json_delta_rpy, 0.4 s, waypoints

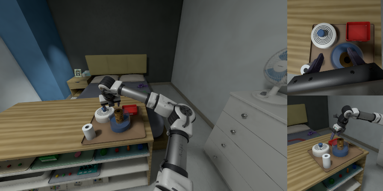R 727 321 173, 39 26 -88, 55 -84 -1, 76. Camera 259 16 555, 85 16 -50, 18 -98 0

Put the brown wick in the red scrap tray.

{"arm": {"position": {"x": -31.8, "y": -60.0, "z": 13.5}, "rotation": {"roll": -0.1, "pitch": 0.0, "yaw": -2.6}}}
